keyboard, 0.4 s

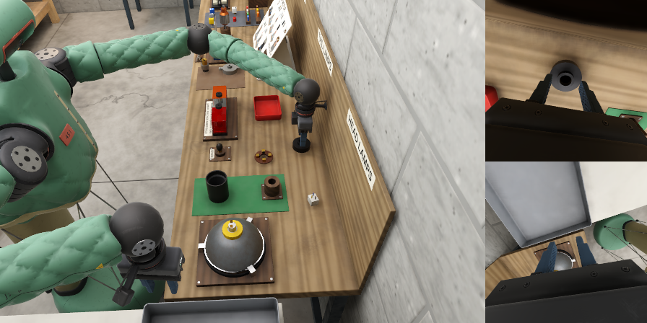R -196 710 341, 0 100 0, -100 0 8, 38. L 182 934 1024, 0 100 0, -4 0 -100, 53. Base. Camera 1782, -3 72 70, 100 4 0

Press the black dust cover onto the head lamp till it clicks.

L> f10
